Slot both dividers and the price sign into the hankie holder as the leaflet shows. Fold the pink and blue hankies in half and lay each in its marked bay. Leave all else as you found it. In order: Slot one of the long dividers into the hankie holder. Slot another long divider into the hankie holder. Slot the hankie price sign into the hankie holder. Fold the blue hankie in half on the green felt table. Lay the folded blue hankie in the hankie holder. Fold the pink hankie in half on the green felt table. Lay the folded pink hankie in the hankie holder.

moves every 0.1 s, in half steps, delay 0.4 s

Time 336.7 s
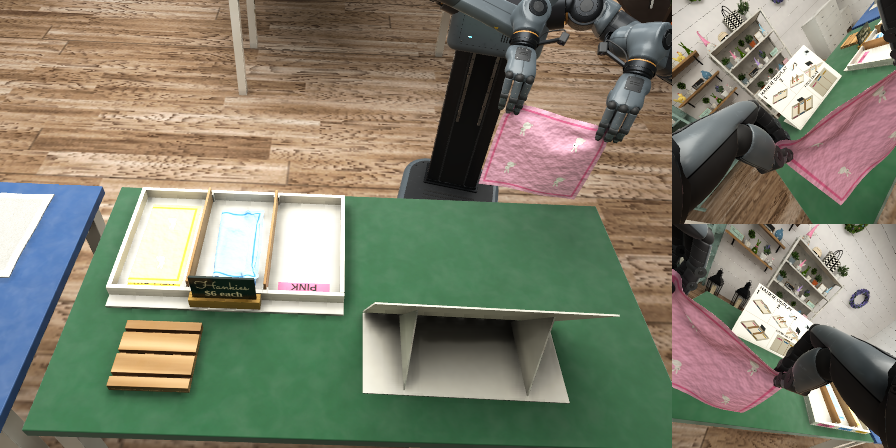C548 R612683516491596474469473409000t516538624i524550625m506549625r487547621e542633592 L658682492490598481548522585000t517459623i524446625m506447624r487451621e737684571

R504502541500538500500e549464502 L457500494500536500500
R504502539499536502500e548462508 L459500495500534500500
R502500533500528500500e539470508 L467500498499526502500
R501500523500520500500e527480506 L476500498499518502500
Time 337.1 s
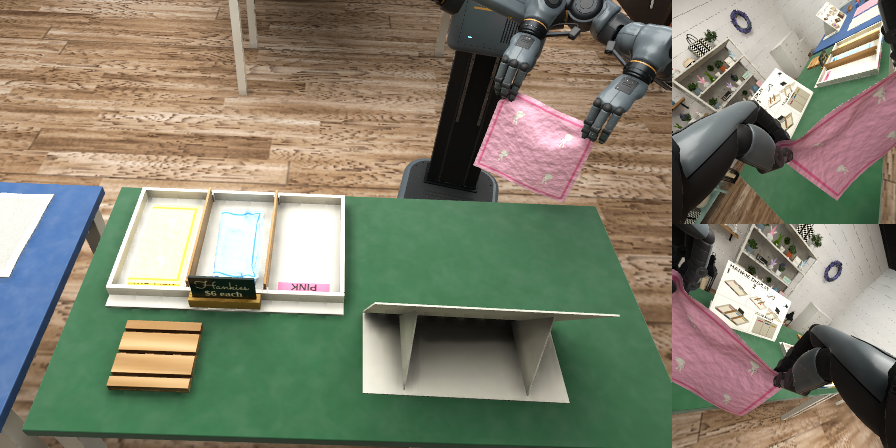C548 R612681526485597479444474421000t517538624i524550625m506549625r487547621e549628591 L649680490485598487570520568000t516459623i524446625m506447624r487451621e730684565

R500500512500512500500e516488504 L487498499500510500500
R500500504502504501500 L496500500500504500500
hold
R500500500
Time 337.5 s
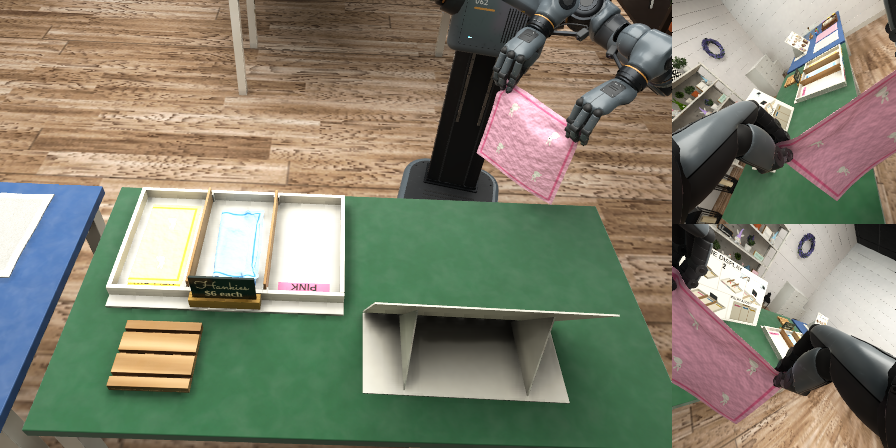C548 R612681534480597483426474437000t517538625i524550625m506548625r487547621e558621592 L640680489482598490585520549000t516459623i524446625m506447624r487451621e723685559

hold
hold
hold
hold
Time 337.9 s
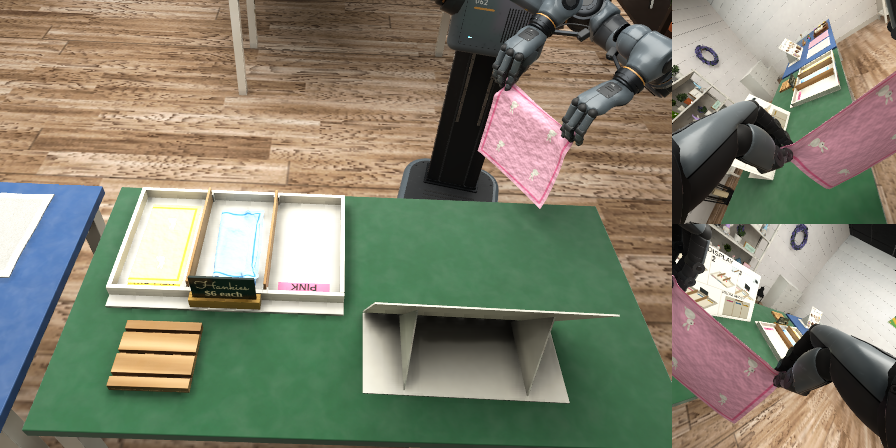C548 R612681536479597485424474441000t517538624i524550625m506548625r487547621e560620593 L638680489481598491587521545000t516459623i524446625m506447624r487451621e722685558

hold
hold
hold
hold
B502500498
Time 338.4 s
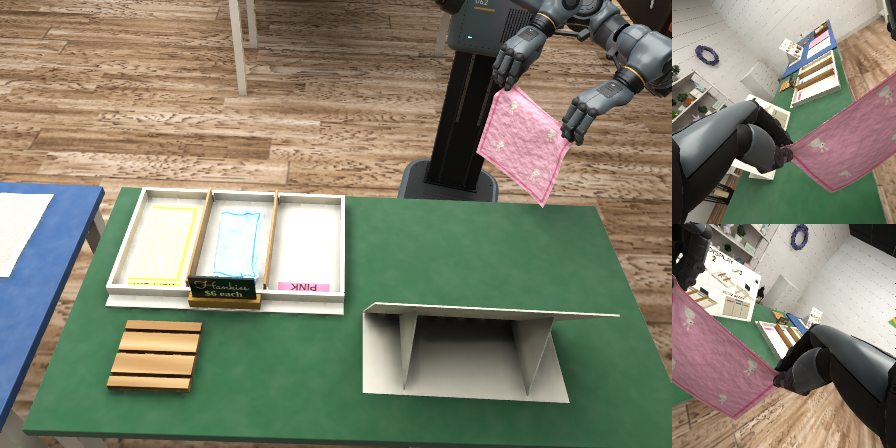C548 R612681536479597485424474441000t517538624i524550625m506548625r487547621e560620592 L638680489481598491587521545000t516459623i524446625m506447624r487451621e722685558

B508500493
B518500484
B529499474
R493504492 B538499465
L493504492 B546498459
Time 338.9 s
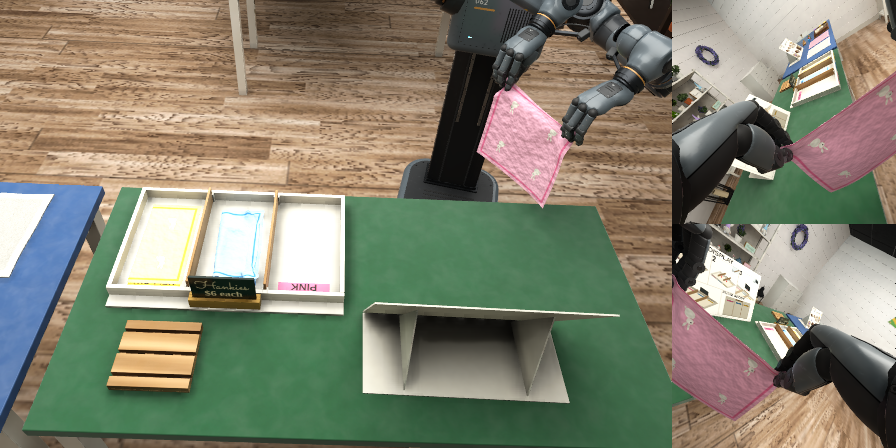C548 R612681536479597485424474441000t517538624i524550625m506548625r487547621e560620592 L638680489481598491587521545000t516459623i524446625m506447624r487451621e721685558

L493502496 B553498454
B559497448
B563497445
R496502500 B565496443
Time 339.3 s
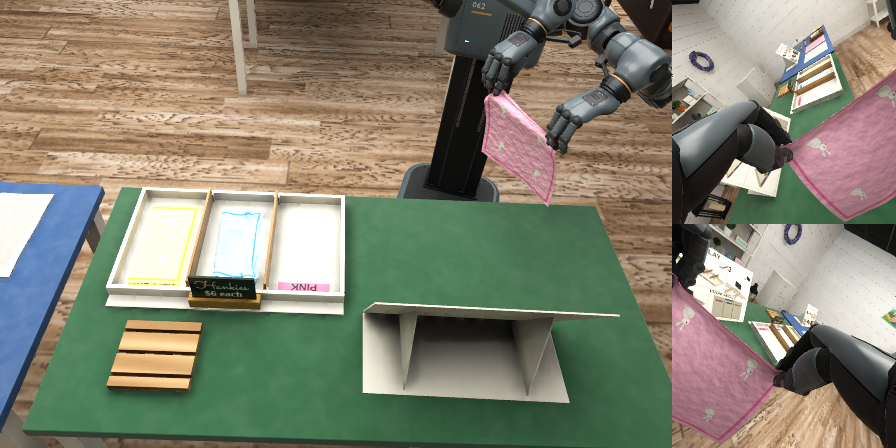C548 R601681527478596486420474446000t517538624i524550625m506548625r487547621e553620587 L624680479480598492590521539000t516459623i524446625m506447624r487451621e712685541

B566496444
B565497444
B562497448
B558497449
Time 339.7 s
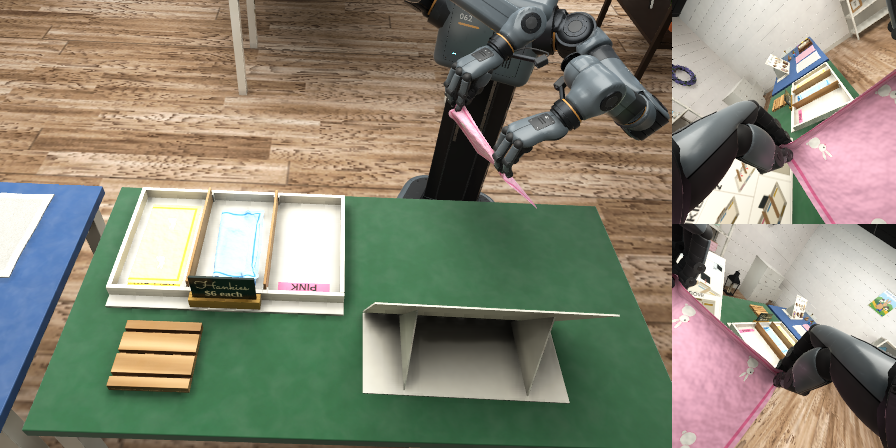C548 R578681512476597489413474457000t517538624i524550625m506548625r487547621e536620577 L594680461480598495594521527000t516459622i524446625m506447624r487451621e685685508

B553497454
B546498461
B538498469
R505496503 L505496503 B529499476
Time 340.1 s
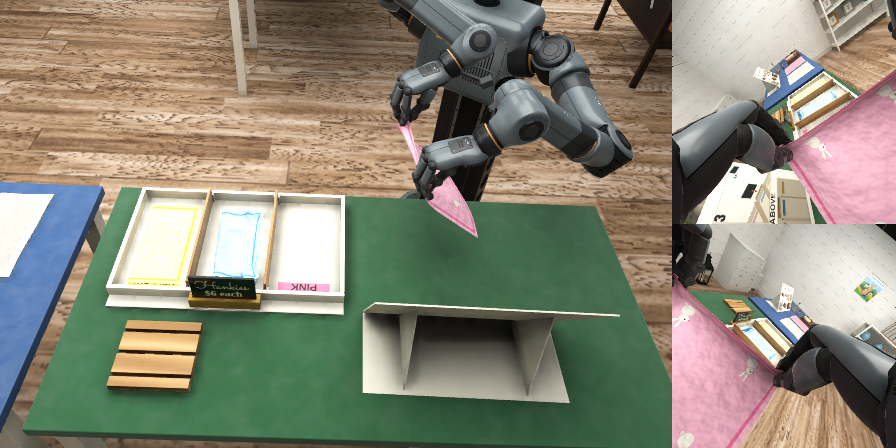C548 R541681496475597494407474475000t517538624i524550625m506548625r487547621e515620569 L547681443479598499597521509000t516459622i524446625m506447624r487451621e651685475

B519499485
R508496502 L508496502 B508499494
hold
hold
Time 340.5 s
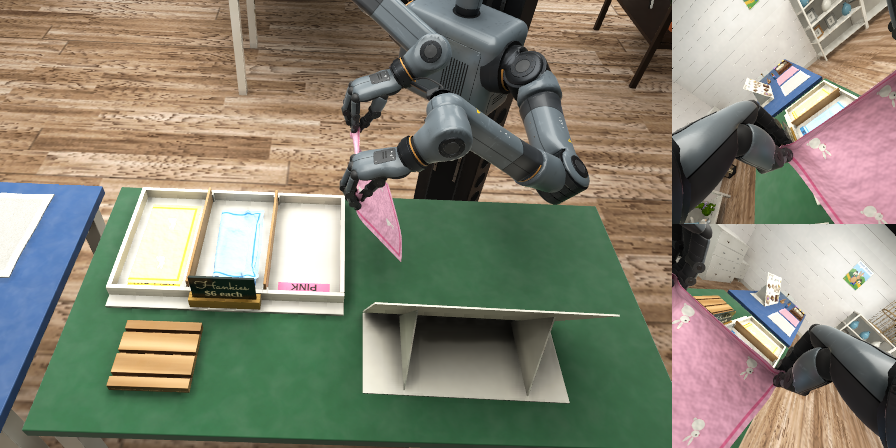C548 R515681490475597497404474487000t517538624i524550625m506548625r487547621e499620565 L515681436480598502598520496000t516459622i524446625m506447624r487451621e622685455

hold
R496502500
hold
hold
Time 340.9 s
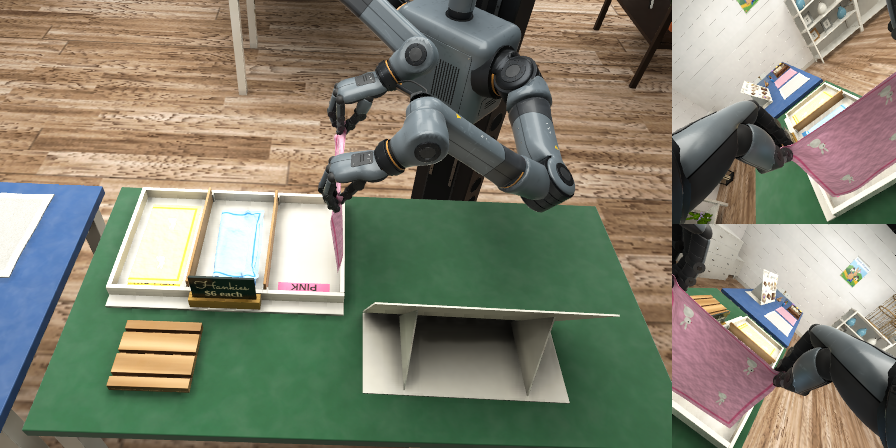C548 R510681488474597498404474489000t517538624i524550625m506548625r487547621e495620564 L508681434480598502598521494000t516459622i524446625m506447624r487451621e616685451

hold
hold
hold
hold
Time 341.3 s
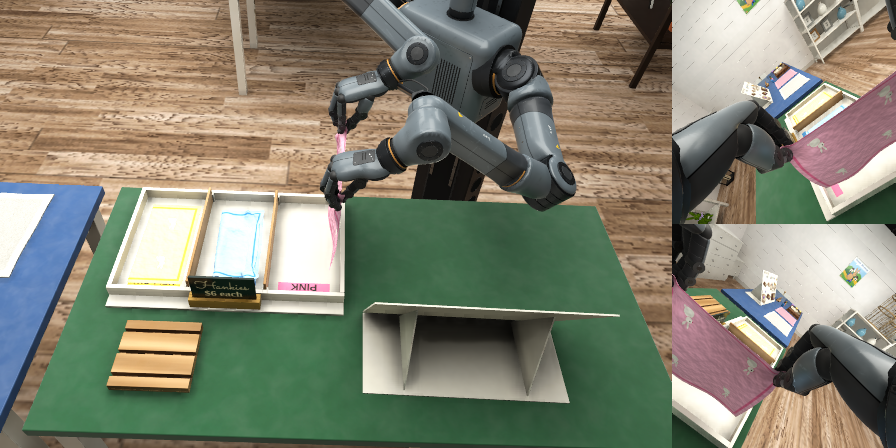C548 R510681488474597498404474489000t517538624i524550625m506548625r487547621e495620564 L508681435479598502598521494000t516459622i524446625m506447624r487451621e616685451

hold
hold
hold
hold
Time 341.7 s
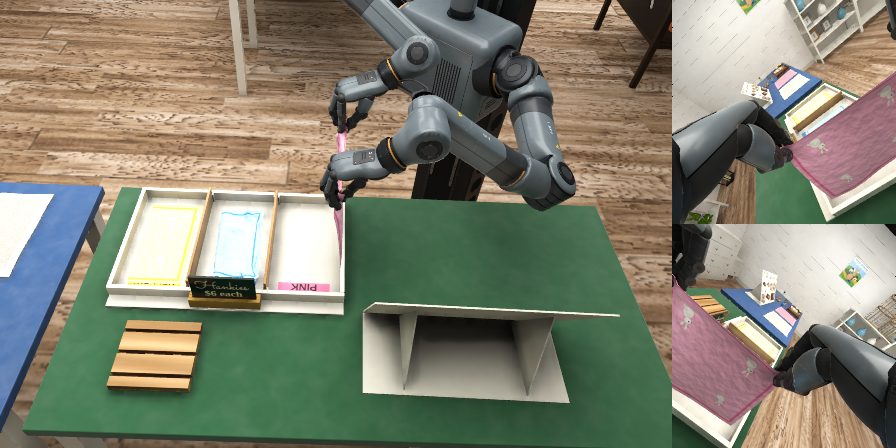C548 R510681488474597498404474489000t517538624i524550625m506548625r487547621e495620564 L508680435479598502598521494000t516459622i524446625m506447624r487451621e615685451

hold
hold
hold
hold
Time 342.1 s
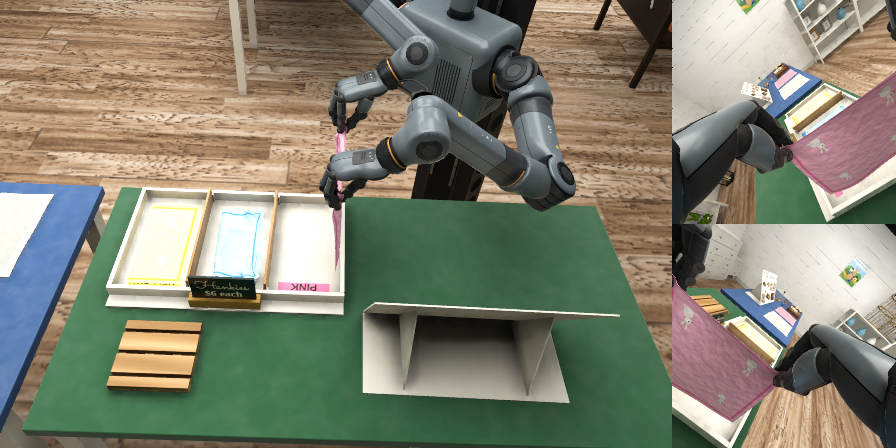C548 R510681488474597498404474489000t517538624i524550625m506548625r487547621e495620564 L508680435479598502598521494000t516459622i524446625m506447624r487451621e615685451

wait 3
R504498500e506494501
R506498501e512486502
R509496500e517484503 L500500500
R509496500e517484503 L499502502
R508496502e516484504
R506498501498500499500e516484504
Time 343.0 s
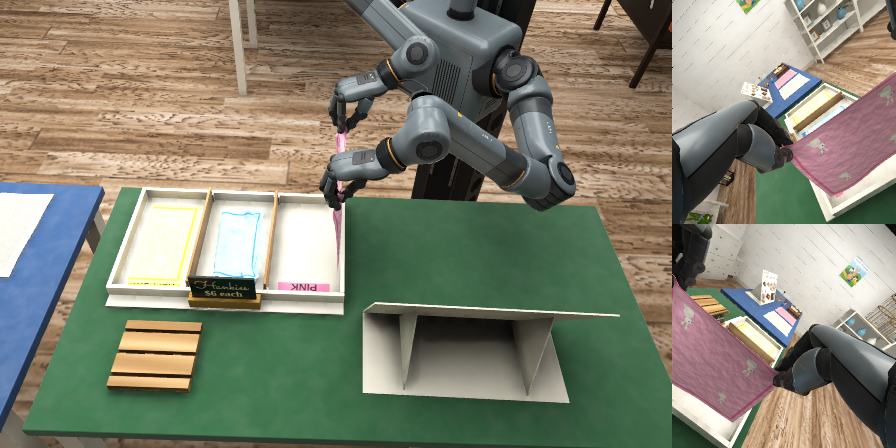C548 R511681488474597498404474489000t517538624i524550625m506548625r487547621e496619564 L508680435479598502598521494000t516459622i524446625m506447624r487451621e615685451

R506498501e517484503
R506500501e516486500 L500504500
R504520500e508498493 L500524500
R500544500 L497546501
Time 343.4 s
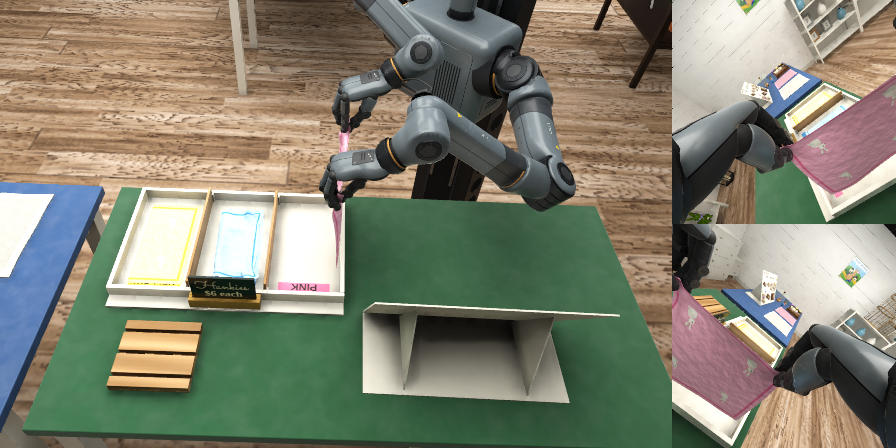C548 R512680488474597498404474489000t517538624i524550625m506548625r487547621e499616565 L508681435479598502598521494000t516459622i524446625m506447624r487451621e615685451

R489556499 L488558500498500499500
R478556499 L477556501
R462556502500500496500 L463554500
R450556504499500493500 L452554501499500497500
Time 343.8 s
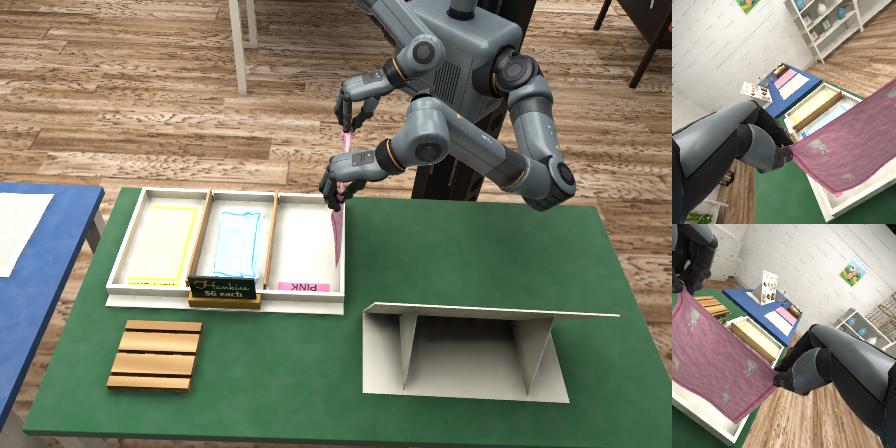C548 R514680488474597497404474490000t517538624i524550625m506548625r487547621e502613565 L508681435479598502598521494000t516459622i524446625m506447624r487451621e616686451

R436554503501500489500 L442554502499500493500
R430552502501500487500 L437552502499500490500
R426546502501500487500 L437548502498500492500
R426542502501500487500 L442542502499500493500
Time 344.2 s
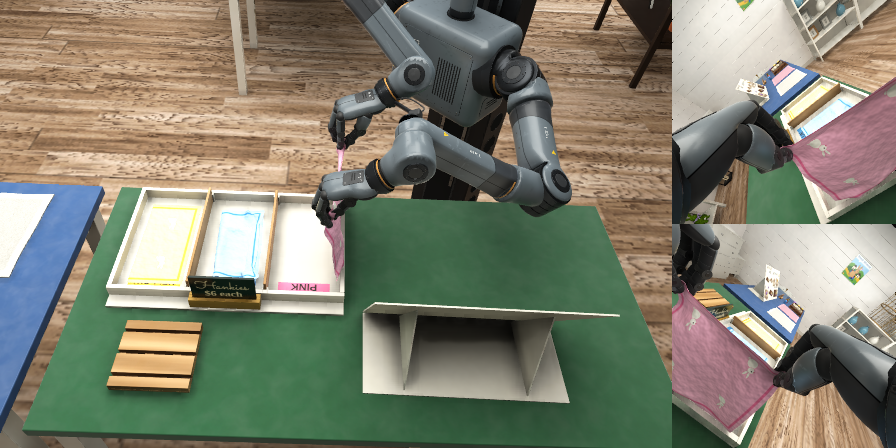C548 R509694488475597498404475490000t517538624i524550625m506548625r487547621e499618562 L504695435480598501598520494000t516459622i524446625m506447624r487451621e615691452

R433534501502500488500 L449532501499500493500
R444524501500500491500 L456524501498500492500
R468512500500500496500 L474514502
R490504501
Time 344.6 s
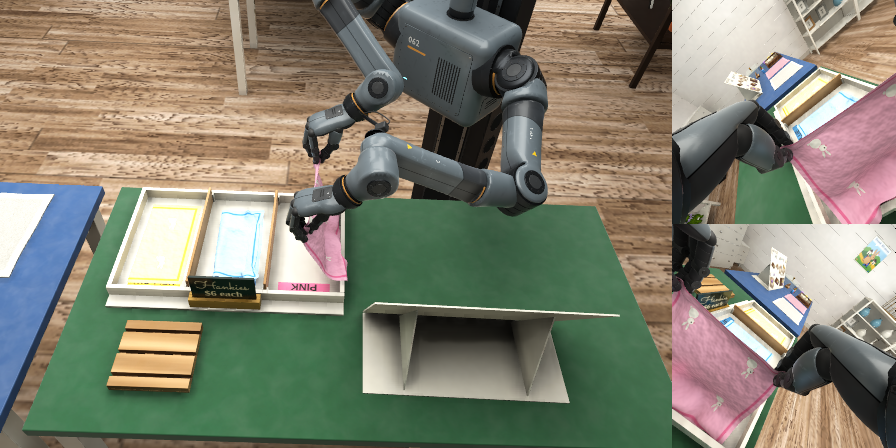C548 R495705489484599498402484490000t517538624i524550625m506548625r487547621e489624566 L491706435486599501599514493000t516459622i524446625m506447624r487451621e602692454

L503498499
hold
hold
hold
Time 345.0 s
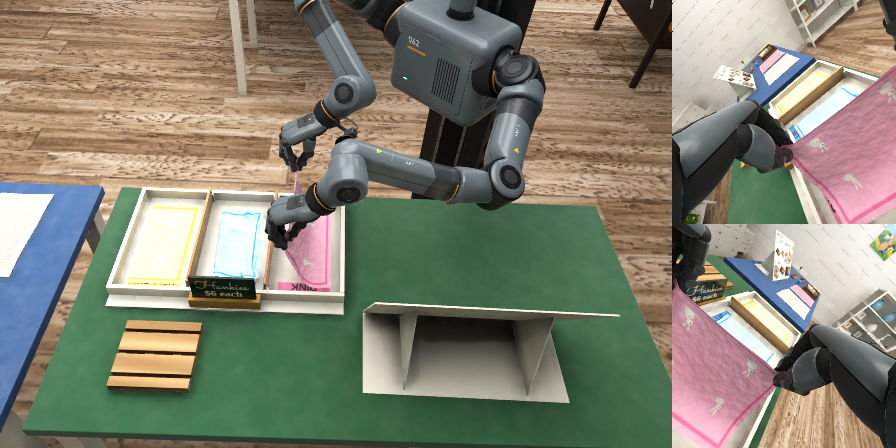C548 R484711489491600499401491489000t517538624i524550625m506548625r487547621e483629571 L481712436492600501599508493000t516459622i524446625m506447624r487451621e592691456

hold
hold
hold
hold
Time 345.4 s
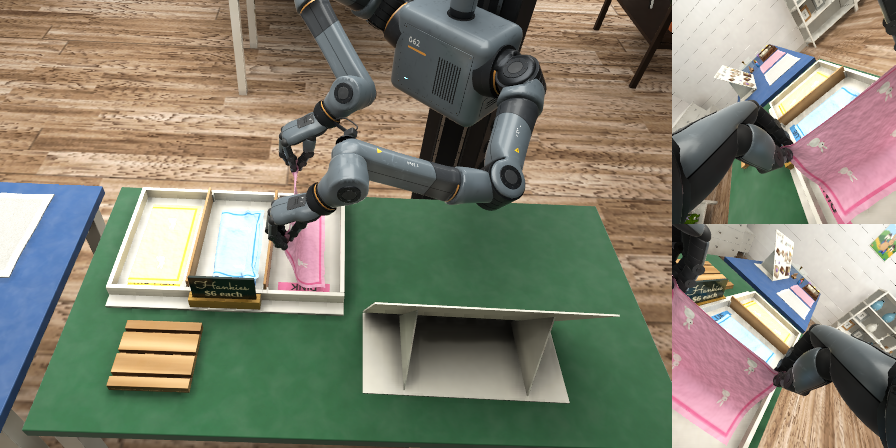C548 R484711489491600499401491489000t517538624i524550625m506548625r487547621e483629571 L482712436491600500599509493000t516459622i524446625m506447624r487451621e592691456

hold
hold
hold
hold
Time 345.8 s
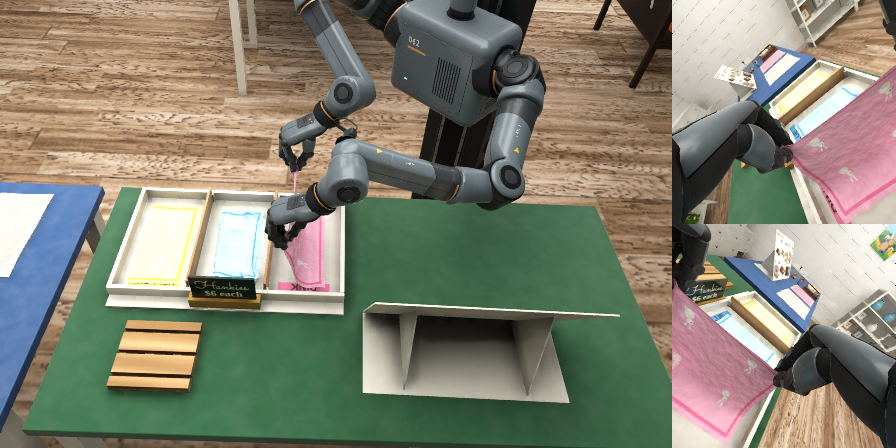C548 R484711489491600499401491489000t517538624i524550625m506548625r487547621e483629571 L482712436491600500599509493000t516459622i524446625m506447624r487451621e592691456

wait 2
R484514500499500497500 L484514500499500497500
R468528500500500496500 L470528500500500496500
R456540501501500494500 L458538502499500493500
R452544503501500494500 L456542501499500493500
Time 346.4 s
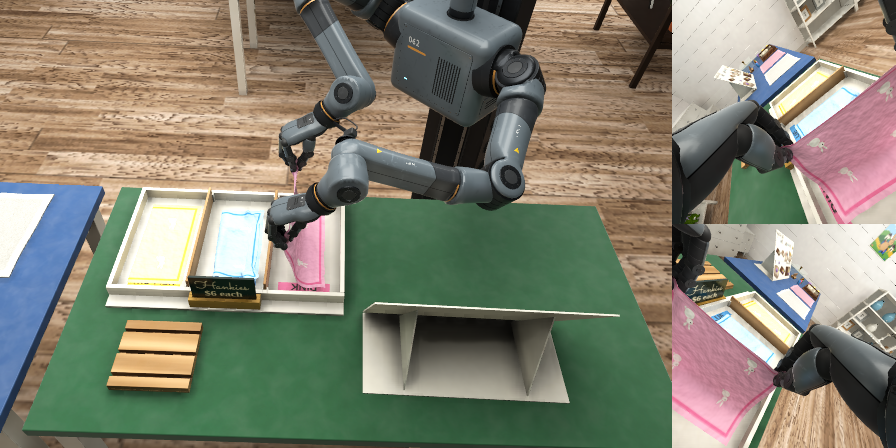C548 R484711489491600499401491489000t517538624i524550625m506548625r487547621e483629571 L482712436491600500599509493000t516459622i524446625m506447624r487451621e592691456

R453544501499500493500 L458544502499500493500
R462546502499500493500 L465544501498500495500
R486546501501500494500 L487544502498500495500
R513546501500500496500 L513544501
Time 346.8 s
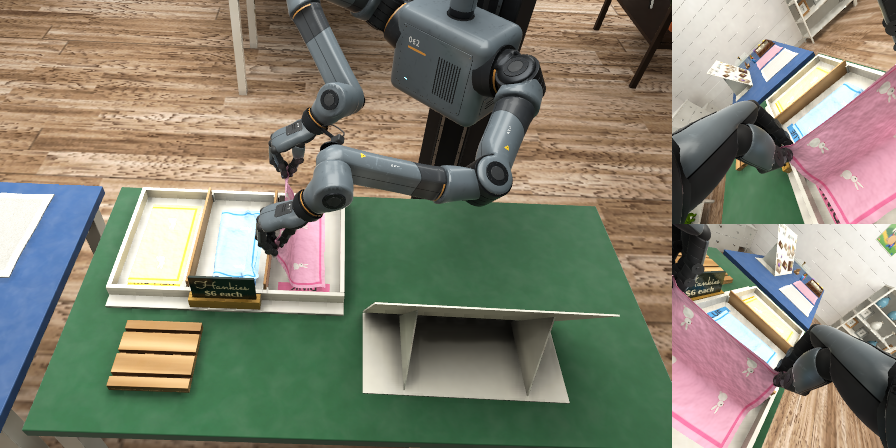C548 R477717489495600500401495489000t517538624i524550625m506548625r487547621e481632572 L475718436495600500600505493000t516459622i524446625m506447624r487451621e586691458

R538540498e505512478 L538538498
R554534498 L552532497
R556528499499500502500 L554528498
R550530500501500503500 L546528500501500503500
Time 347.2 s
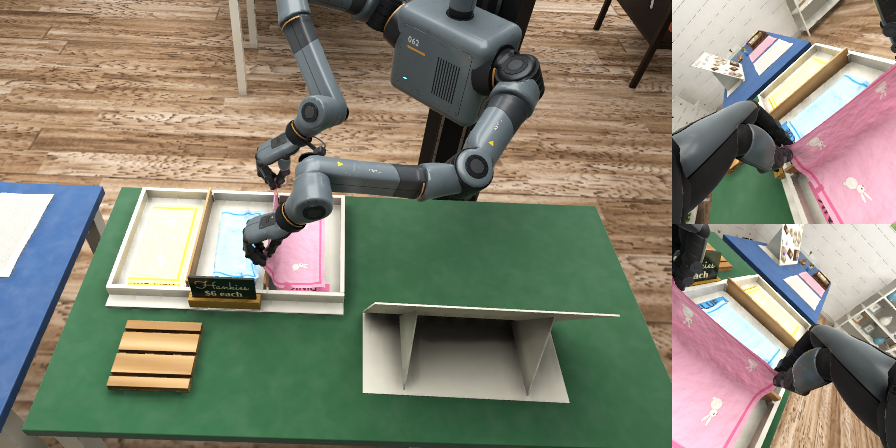C548 R471727489500600500401500490000t517538624i524550625m506548625r487547621e477638572 L470728436500600500600500493000t516459622i524446625m506447624r487451621e577690463

R543534501500500504500 L538530501500500504500
R538536501499500506500 L537532500502500505500
R537536500499500506500 L535532499502500505500
R535534499499500506500 L532532500501500507500e543516497
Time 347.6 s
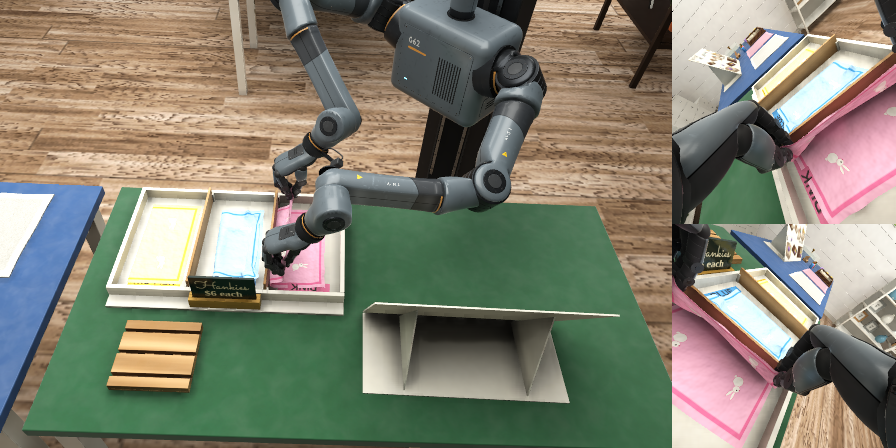C548 R482735489499600500401499489000t517538624i524550625m506548625r487547621e479641567 L481735435499600500600501493000t516459622i524446625m506447624r487451621e587697460

R531532499499500506500 L528528499501500507500
R525526500499500506500 L524526502502500505500
R513516501 L513516501
hold
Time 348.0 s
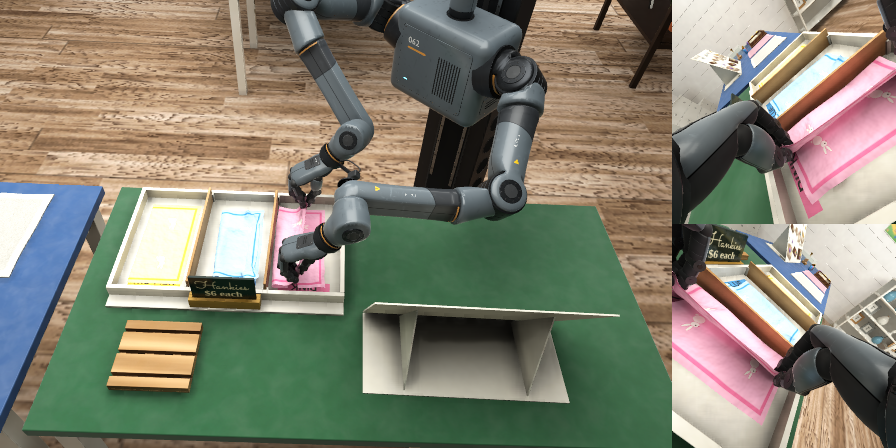C548 R490742489495600499401495490000t517538624i524550625m506548625r487547621e481645560 L488742435495600500600505493000t516459622i524446625m506447624r487451621e598703459

hold
hold
hold
hold
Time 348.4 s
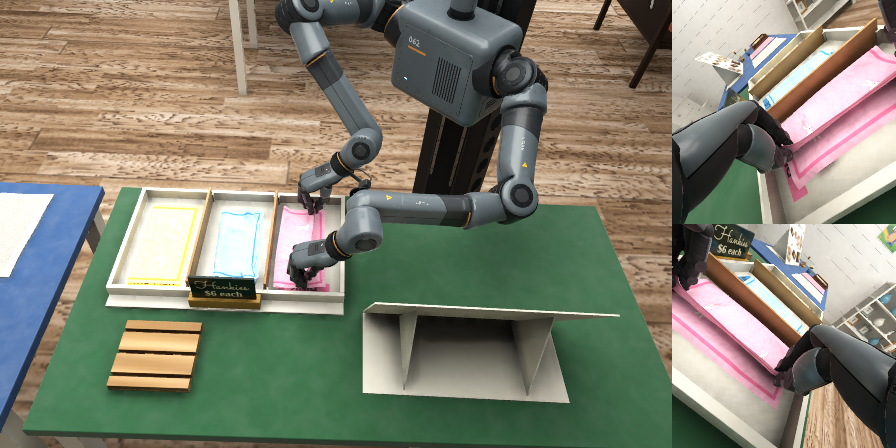C548 R494747489491600499401491490000t517538624i524550625m506548625r487547621e484649555 L492746435491600500599509493000t516459622i524446625m506447624r487451621e605706459

hold
Rt501511496i500495498m500499498r500503500 Lt501496499i500503499m500499500r500498500
Rt500501498i500505500m500508499r499511501 Lt501504500i500496499m500494500r499491500
Rt500492499i501509500m500515500r499515501 Lt501512501i501490500m500489501r499486500
Rt500490499i502517501m500516500r499516501 Lt500514501i501489500m500489501r499489500
Ri502517500r499508499 Lt500510501r499491500
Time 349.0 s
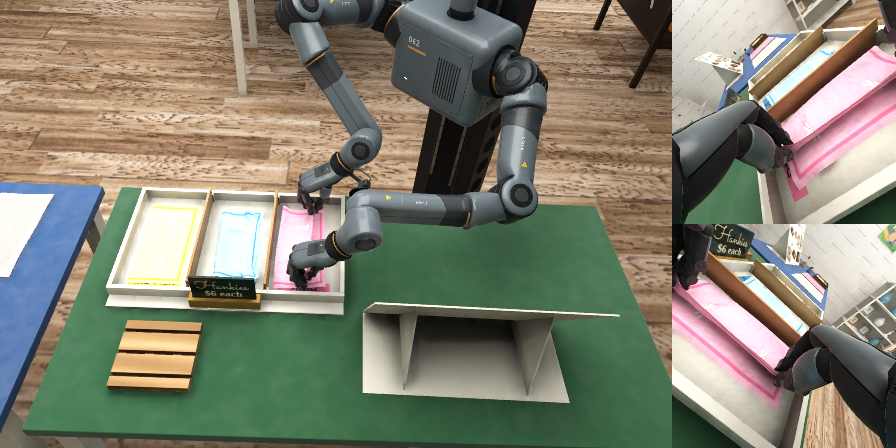C548 R494747489491600499401491490000t517538624i524550625m506548625r487547621e484649555 L492746435492600501599508493000t516459622i524446625m506447624r487451621e605705459

Ri501509499m500505500r500505499
Ri500502499 Lt500501500
hold
hold
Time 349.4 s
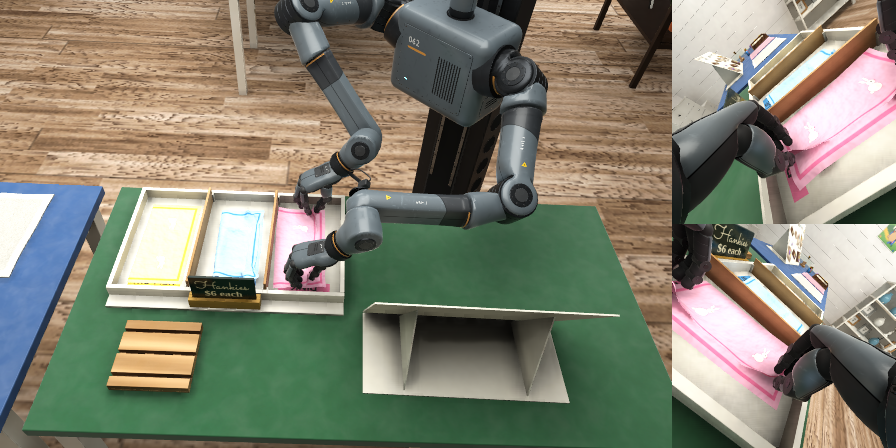C548 R494747489491600499401491490011t517532623i524557625m506561624r486562622e484649555 L492746435492600500599508493015t517468623i525437624m506437625r486439621e605705459

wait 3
R497488501e503486502 L500490500
R493474501501500498500 L497474501
R490460501 L497458501
R492450502 L497448501
